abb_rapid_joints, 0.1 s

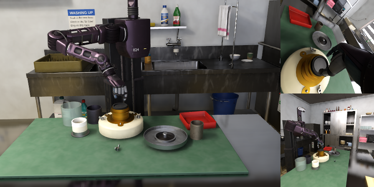R joints 68 90 -94 134 45 -41 43, 368 -269 180, 0 0 -100, 95 32 0, 30, tips 13 10 104, 13 69 105, 6 37 62, -8 34 55, -18 33 50. Torso joints 750. Base. Camera 1441 -785 601, -82 48 -32, 51 86 -2
MoveAbsJ [67.9,90.3,-93.9,134.5,45.4,-41.3,43.2], vmax, fine, tool0;
g_MoveTo 30.5;
Set_thumb [12.6,9.6,104.1];
Set_index [12.9,68.6,105.0];
Set_middle [5.6,36.8,62.2];
Set_ring [-7.9,33.8,55.2];
Set_little [-18.2,32.6,50.0];
Set_torso [750.4];
Set_base [0.0,0.0,0.0];

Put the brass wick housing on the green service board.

MoveAbsJ [67.9,90.3,-93.9,134.6,45.2,-41.3,43.3], vmax, fine, tool0;
g_MoveTo 65.0;
Set_thumb [12.6,-14.7,100.2];
Set_index [14.9,94.6,99.1];
Set_middle [3.5,60.3,89.0];
Set_ring [-9.9,44.8,79.7];
Set_little [-18.2,35.1,65.0];
Set_base [0.0,-0.1,0.0];
